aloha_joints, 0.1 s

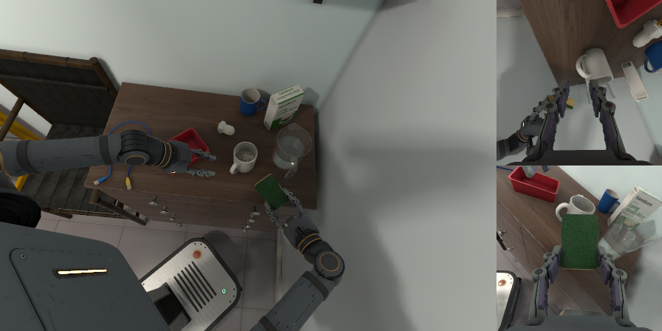R joints -2 -6 86 58 -73 70, 460 14 118, 24 86 -46, 94 -8 33, 55. L joints -44 42 128 34 -34 -23, 364 226 140, 60 -33 -73, 64 75 19, 34. Torso joints 881. Camera 233 -20 797, 31 24 -92, 76 -65 9
[-0.763, 0.732, 2.225, 0.599, -0.593, -0.400, 0.32, -0.042, -0.101, 1.509, 1.004, -1.278, 1.226, 0.52, 0.881]

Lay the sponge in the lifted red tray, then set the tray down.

[-0.887, 0.805, 2.215, 0.301, -0.444, 0.077, 0.32, -0.043, -0.101, 1.510, 1.002, -1.278, 1.227, 0.51, 0.881]
